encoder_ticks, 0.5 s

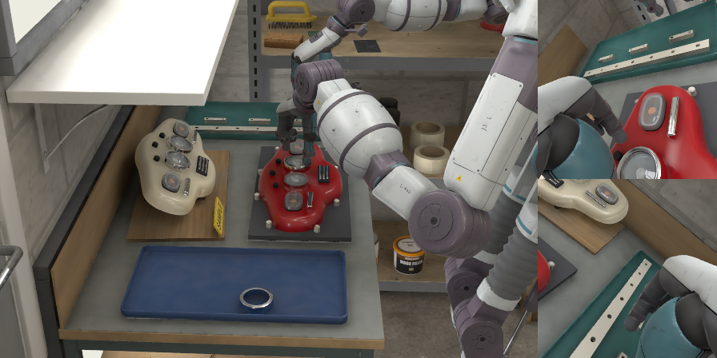R joints -11 52 8 129 41 -61 17, 465 -390 121, 0 0 -100, 98 18 0, 23, tips 21 28 153, 23 88 155, 8 54 93. L joints 34 23 -48 118 31 -74 3, 495 -82 91, 1 0 -100, -57 82 0, 45, tips 22 -13 153, 21 -103 155, 9 -55 93. Torso joints 539. Base. Camera 451 1592 925, 6 -88 -48, -100 -6 -1
1928,2644,2144,3511,2513,1353,2242,23,21,28,153,23,88,155,8,54,93,2434,2310,1497,3394,2396,1200,2081,45,22,-13,153,21,-103,155,9,-55,93,539,0,0,2048

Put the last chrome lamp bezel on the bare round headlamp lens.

1928,2644,2143,3511,2511,1353,2242,23,21,28,153,22,88,155,8,55,93,2432,2329,1513,3413,2407,1192,2088,46,21,-13,153,21,-104,155,9,-55,93,539,0,0,2048
